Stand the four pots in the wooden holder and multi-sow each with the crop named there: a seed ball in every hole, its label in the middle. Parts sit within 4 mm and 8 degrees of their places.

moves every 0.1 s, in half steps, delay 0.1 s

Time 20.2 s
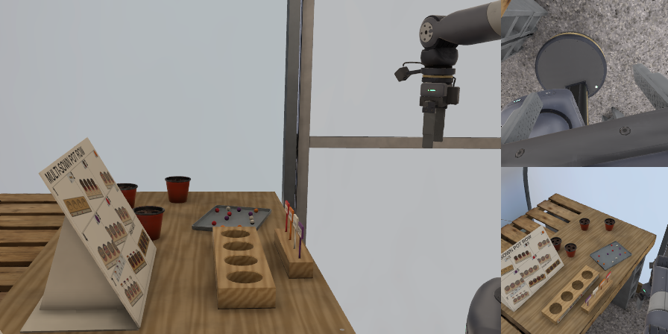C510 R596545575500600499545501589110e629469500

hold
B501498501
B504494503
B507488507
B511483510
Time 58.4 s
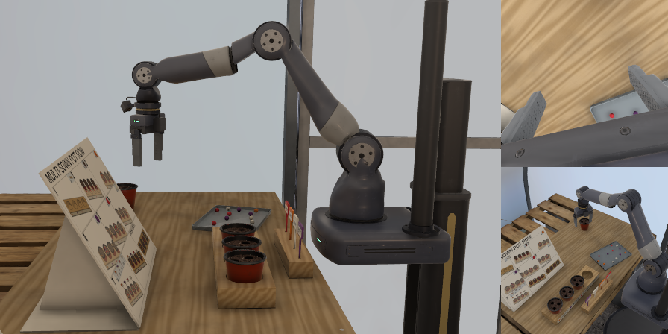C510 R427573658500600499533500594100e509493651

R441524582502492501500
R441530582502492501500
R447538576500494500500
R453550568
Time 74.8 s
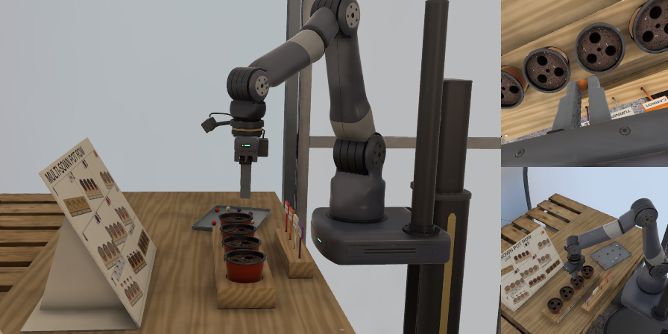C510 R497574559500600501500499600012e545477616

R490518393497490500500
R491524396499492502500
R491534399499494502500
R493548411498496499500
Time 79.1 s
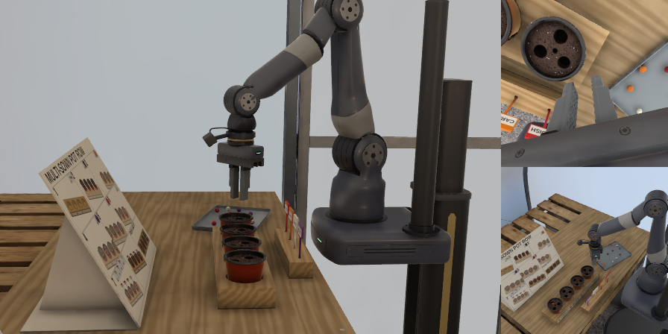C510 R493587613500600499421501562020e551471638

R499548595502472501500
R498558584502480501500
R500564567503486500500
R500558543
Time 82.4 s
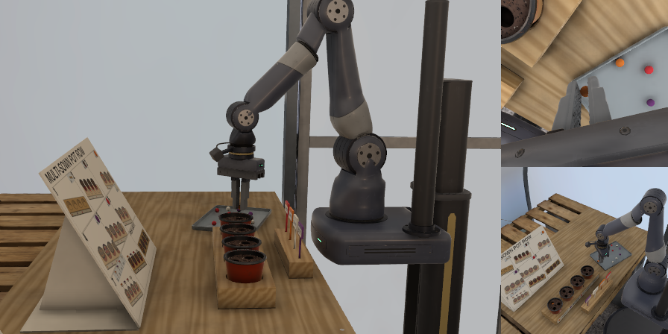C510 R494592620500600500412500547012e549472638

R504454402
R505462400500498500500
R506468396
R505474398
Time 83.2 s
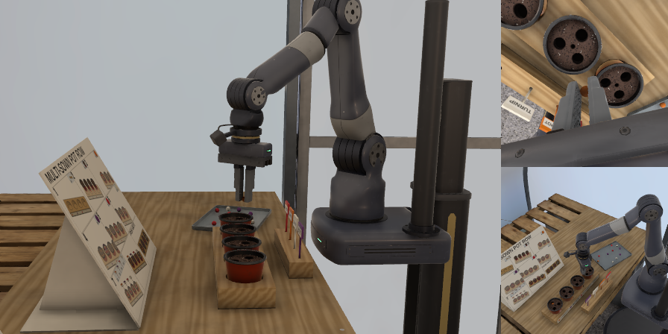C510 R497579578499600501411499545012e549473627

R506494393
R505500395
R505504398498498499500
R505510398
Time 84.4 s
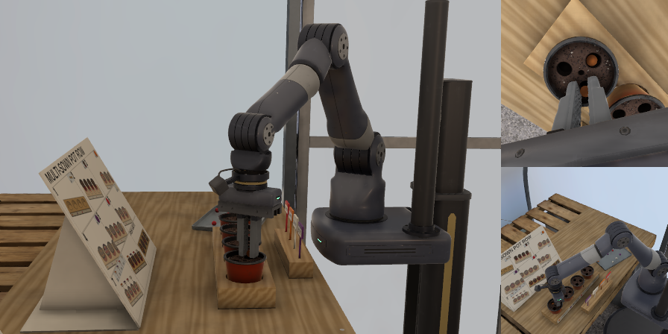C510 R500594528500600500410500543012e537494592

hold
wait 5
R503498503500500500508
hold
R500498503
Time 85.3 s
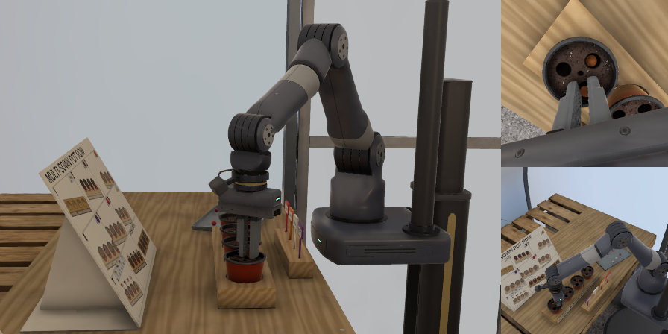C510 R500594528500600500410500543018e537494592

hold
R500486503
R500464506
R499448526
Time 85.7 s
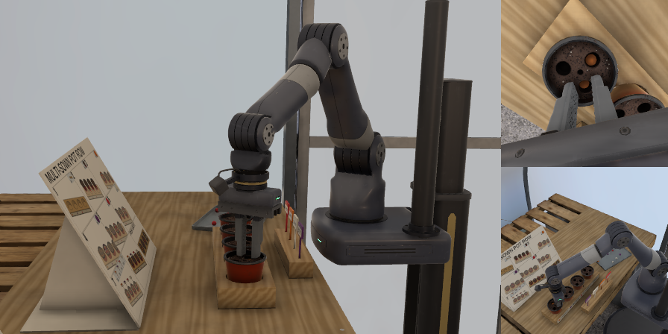C510 R500593528500600500410500543020e537493592

R494442556500498500500
R490450581500496500500
R488462596500496500500
R487476603500494500500
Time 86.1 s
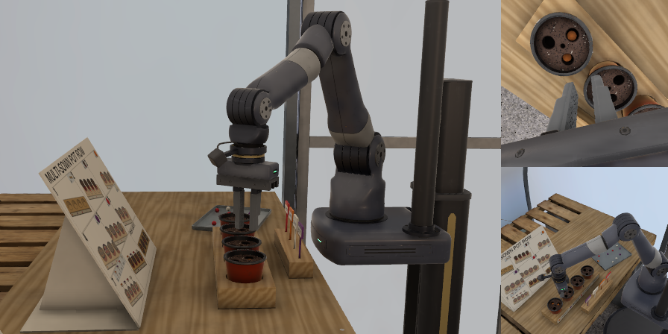C510 R498581542500600499409500541020e541483606

R487486603502492501500
R487492603502494501500
R487496603501494498500
R485502604501494498500
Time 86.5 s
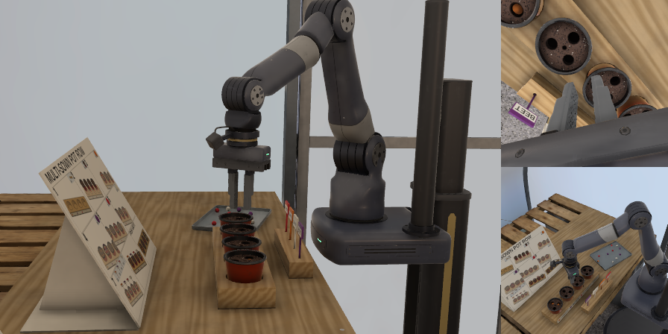C510 R494578561500600499407500537020e544478617

R485506604502494501500
R487508606502494501500
R487512603502494501500
R485518604502494501500
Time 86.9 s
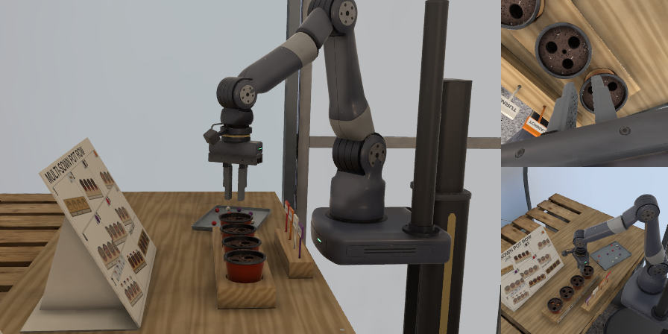C510 R491579584500600499406500533020e547474628

R485520602500494500500
R486524600501492498500
R486530600503492500500
R486538600502494501500
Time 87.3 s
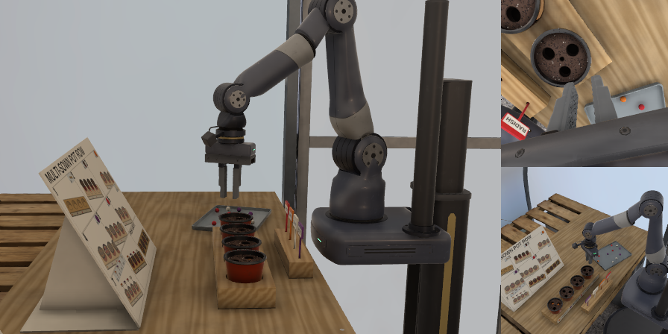C510 R487585609500600499404501527020e546473636

R486544597502494501500
R488552586
R489562573502496501500
R492562552
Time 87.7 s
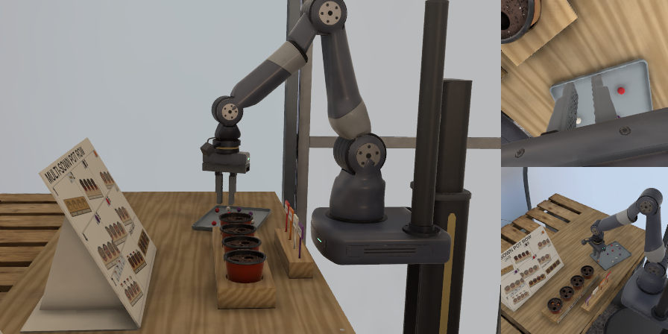C510 R484594627500600499403500524020e541474639

R496554529
R498534511
R499514504
hold
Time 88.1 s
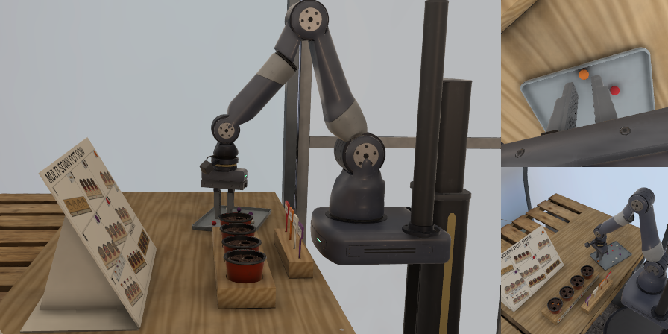C510 R483605634500600499403500522020e532477641

hold
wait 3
R501500498
hold
R500500500
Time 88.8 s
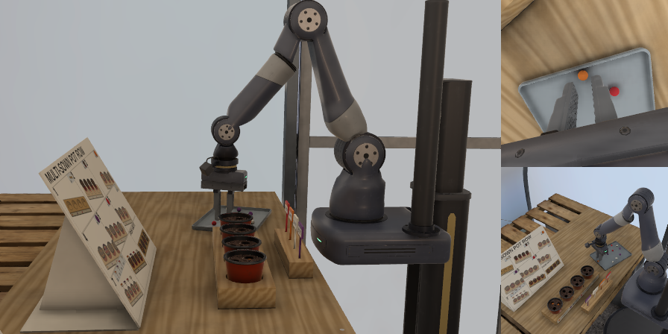C510 R483605634500600500403500523020e531478641

hold
hold
R502510501
R500522500
R500526500
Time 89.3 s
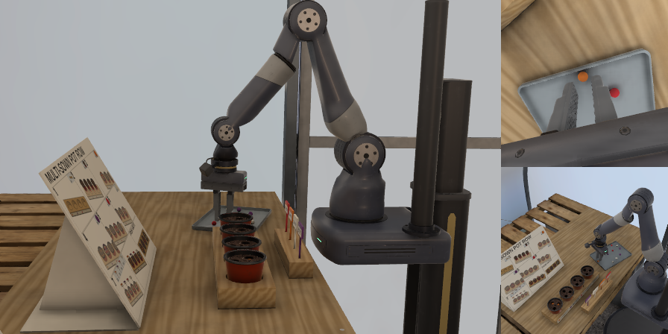C510 R483607634500600500403500523020e529479640

R502522501
R502510501
hold
hold
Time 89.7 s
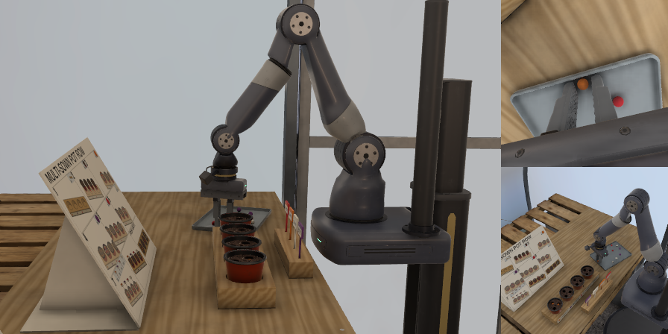C510 R483611634500600500403500523020e527480640

R502500501501500498489
hold
hold
hold
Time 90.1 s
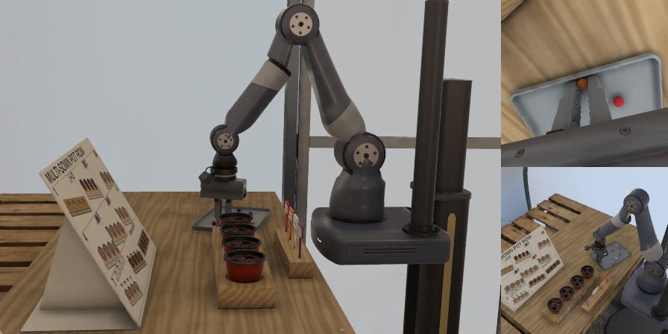C510 R483611634500600500403500523012e526480640

R500494500
R501476498
R502454494
R505434473499496502500
R508426451500492500500
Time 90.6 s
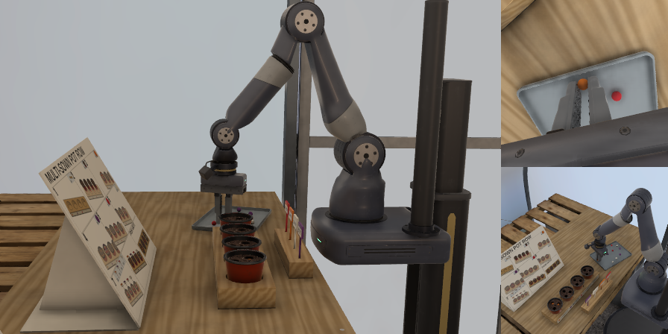C510 R483604632500600500402500522012e534476640

R511428430500486500500
R512442417498480499500
R514450408498478499500
R515458404498476499500
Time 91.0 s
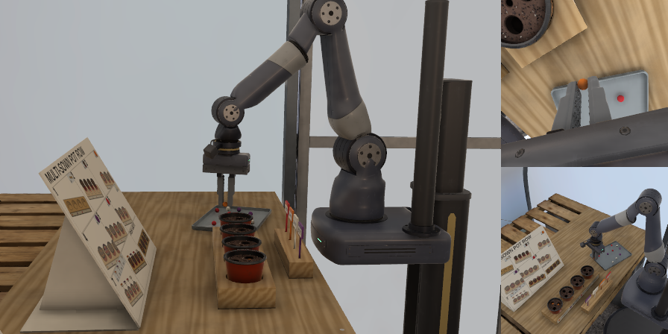C510 R485589616500600501401500510012e545473636

R515464401498476499500
R514470403498478499500
R514476400498478499500
R514480400497476500500
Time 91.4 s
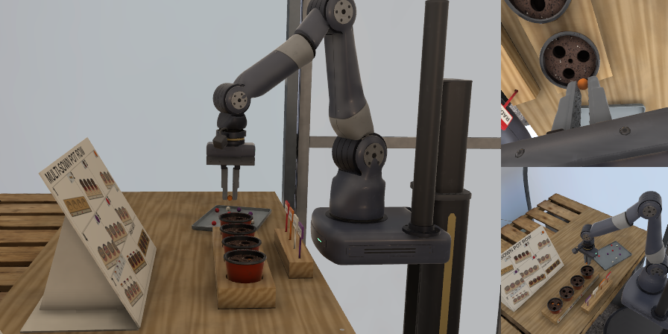C510 R489582595500600501400500493012e546473630

R514482400497476500500
R516484397500476500500
R515490398500478500500
R515492398498476499500
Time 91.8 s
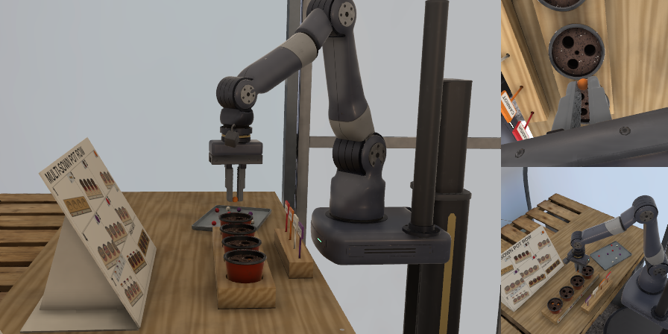C510 R492578572500600501403500475012e544476620

R515494398498476499500
R514500400497478500500
R514504400497478500500
R515510398500476500500
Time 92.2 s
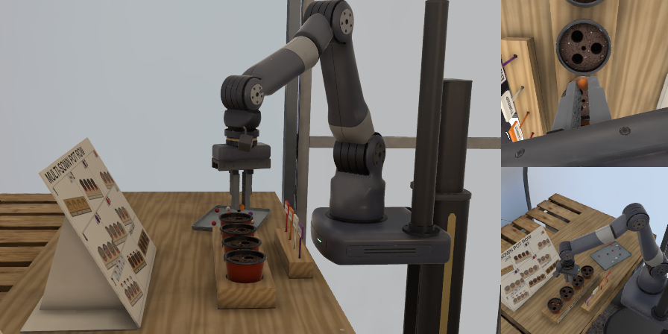C510 R496578549500600500409500458012e541482607

R515518401500478500500
R514528408497482500500
R512544426497490500500
R508558446499496502500
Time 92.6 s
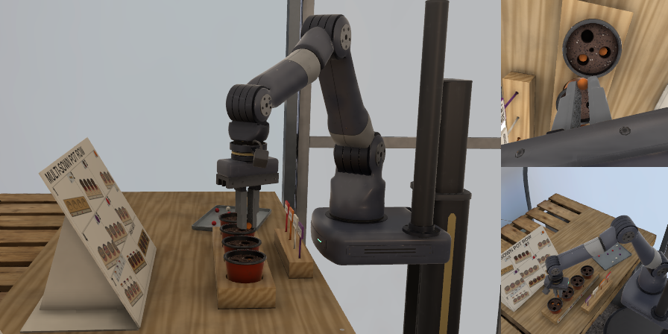C510 R499583528500600501417501444012e538493593

R504554471499498502500
R502540491
R500520503
hold
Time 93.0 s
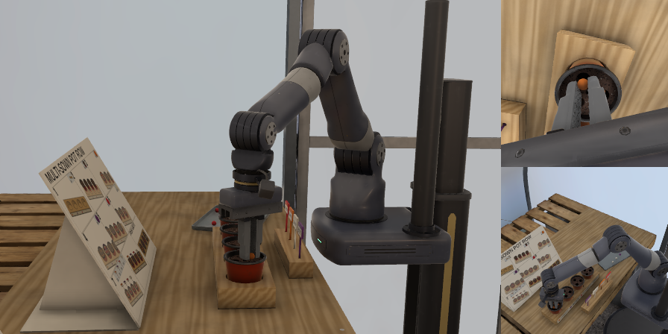C510 R500594522500600500418500443012e537497588

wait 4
R500498503
hold
hold
R500498503500500500510
R500498503500500500508
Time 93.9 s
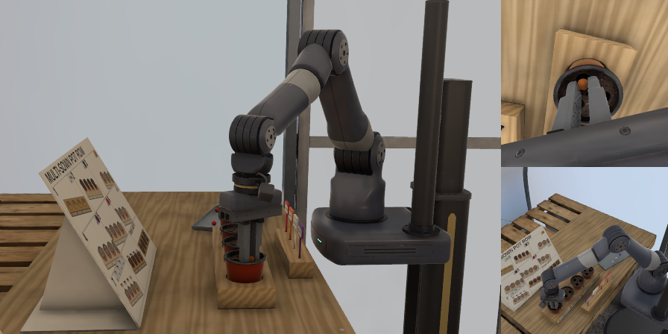C510 R500594522500600500418500443012e537497588

hold
R502498501
R502484504
R502462507
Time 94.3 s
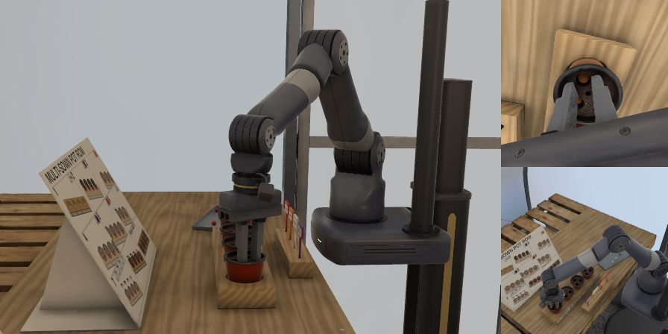C510 R500593522500600501417500443020e537497589

R500444527
R502434558
R502440585
R502456598
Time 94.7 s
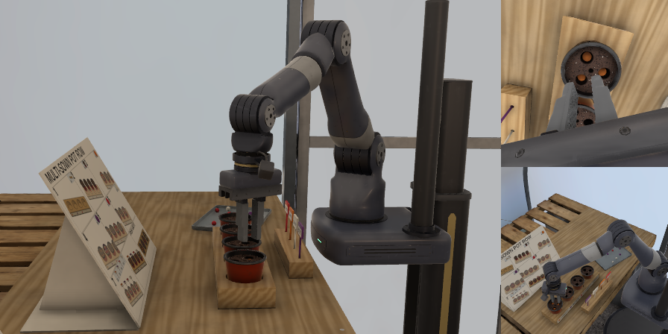C510 R500581531500600500418500443020e541487599

R502468606
R504476607
R503482609501502498500
R501488610
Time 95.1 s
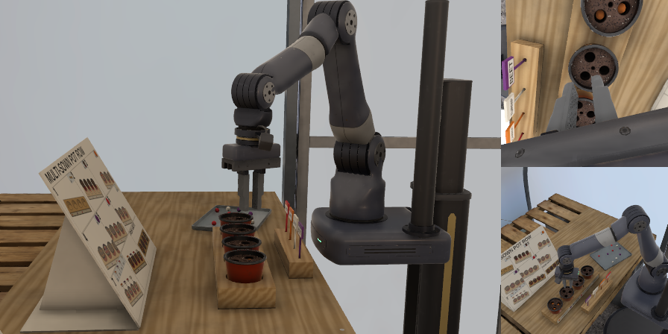C510 R500575551500600500418500443020e545479612

R503494612
R501496613
R501498613
R503500612502502501500
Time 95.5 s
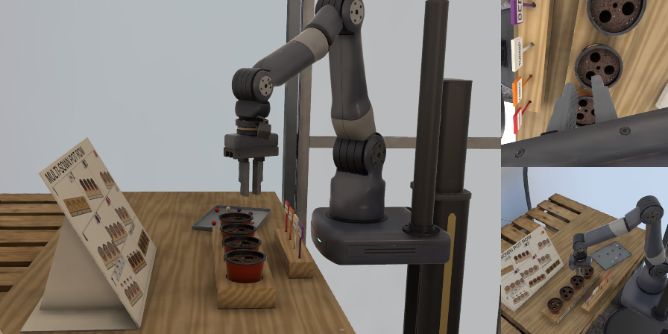C510 R500574578500600500417500444020e553472630

R501504613
R501508610
R501510610
R501512610
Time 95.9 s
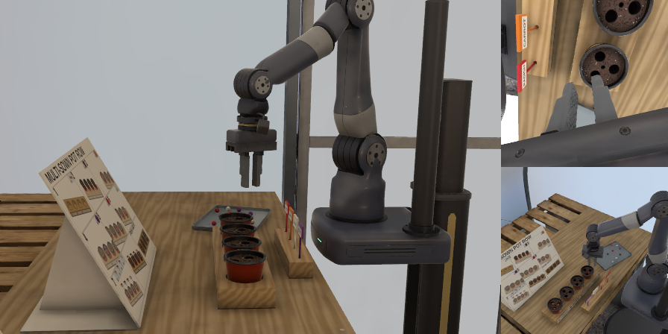C510 R500575602500600500417500445020e561470640

R501514610501502498500
R500518612
R500522609
R503524609
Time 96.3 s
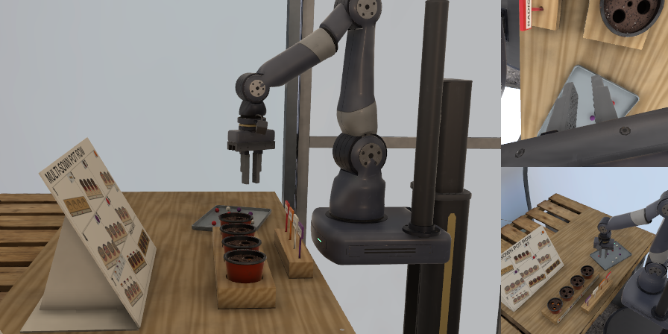C510 R500579626501600499416500446020e565469644

R501528610502502501500
R500532606
R500540606
R501548602503500500500
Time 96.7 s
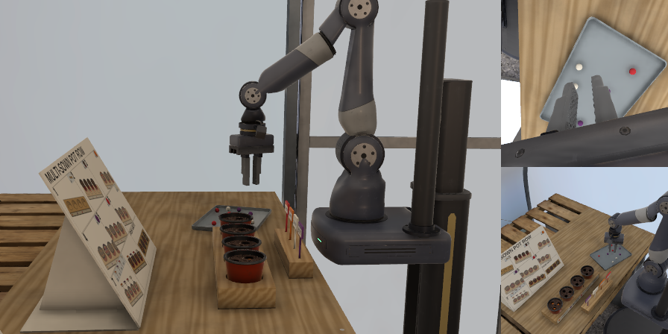C510 R500585649500600498415499447020e560469646

R502558595
R498566581
R498566560
R498556533
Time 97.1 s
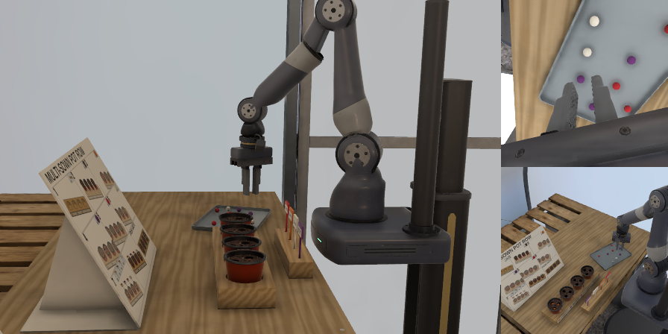C510 R500599667501600499415500447020e546473654

R499538513
R499516504503500500500
hold
hold
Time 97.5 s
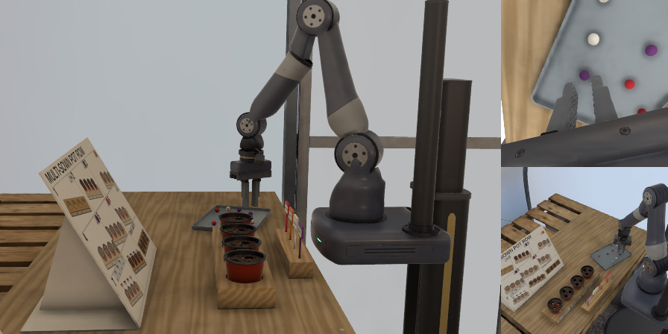C510 R500605670501600500415501447020e541474656

hold
hold
R501500498
hold
hold
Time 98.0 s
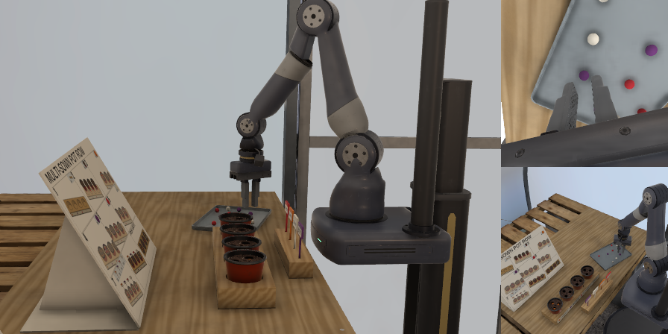C510 R500605670501600500415501447020e541474656

R500500500
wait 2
R500512500
R500524500
R500526500
R500520500
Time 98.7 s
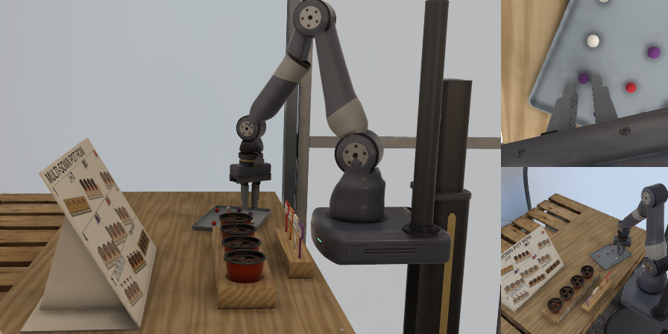C510 R500609670501600500415501447020e537476657

hold
R501502498
hold
hold
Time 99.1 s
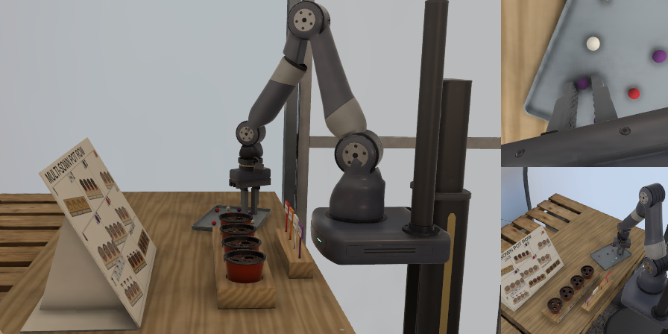C510 R500611670501600500415501447020e536477658

R502500501500502500489
hold
hold
hold
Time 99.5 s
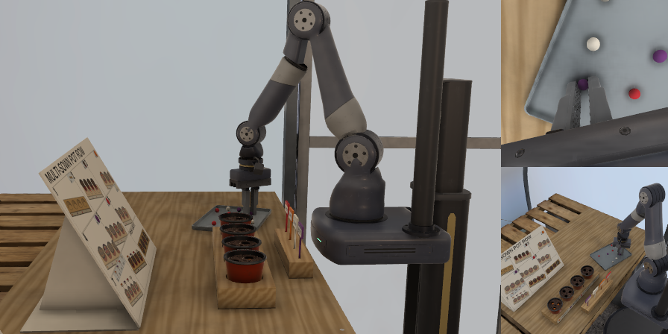C510 R500611670501600500415501447012e535477658

R500496500
R500476497
R499452492
R500434473
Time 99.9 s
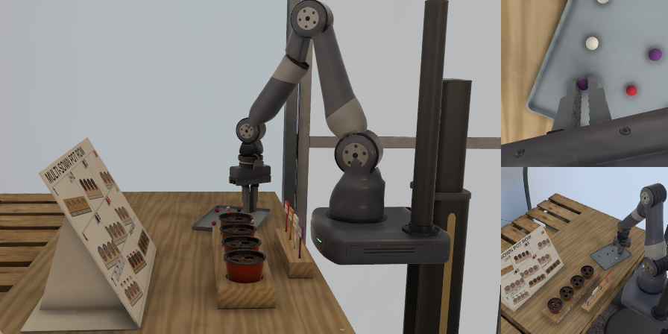C510 R500605669501600500415501447012e541474655

R500424449
R500430428500498500500
R499442416
R497450407
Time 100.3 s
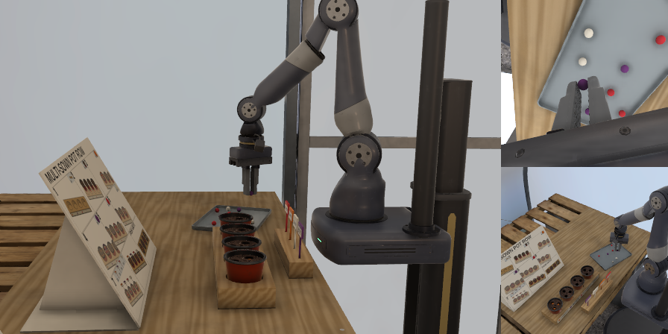C510 R500590655500600501415501447012e557470647

R497458404
R497466401497498500500
R496470398
R496474398
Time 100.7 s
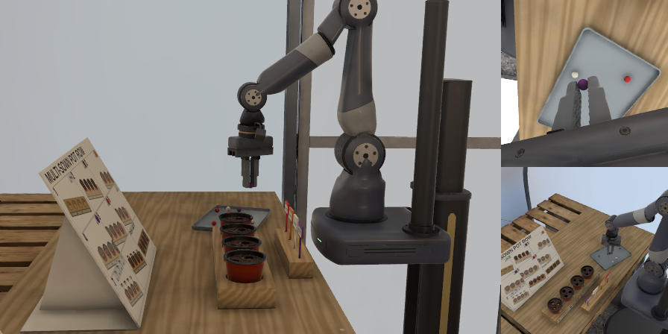C510 R499582633500600501416501446012e563469644

R496476395
R498480394497498500500
R498484397
R496488395
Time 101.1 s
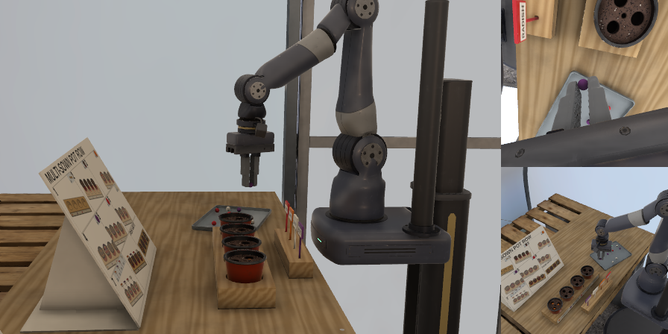C510 R499578610500600501416500445012e561469641

R495490394
R496494393498498499500
R498498397
R496502395
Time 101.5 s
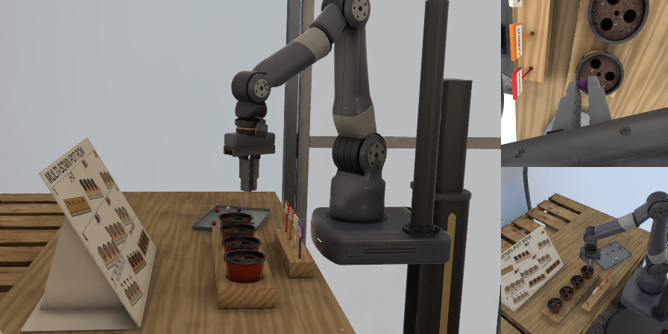C510 R499576590500600501417501444012e555471635

R498504394497498500500
R496508395
R496514395
R497524401
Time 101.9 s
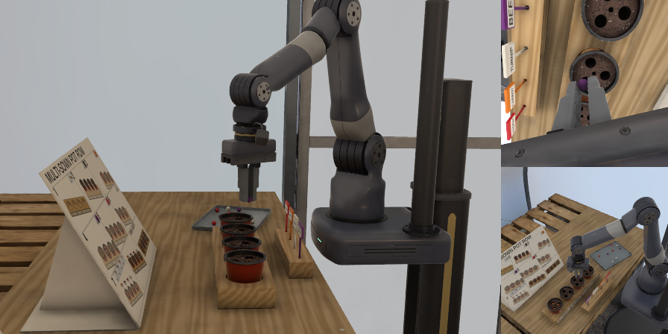C510 R499578564500600501417500444012e546476619

R497534407
R498550421
R498562442
R500556470
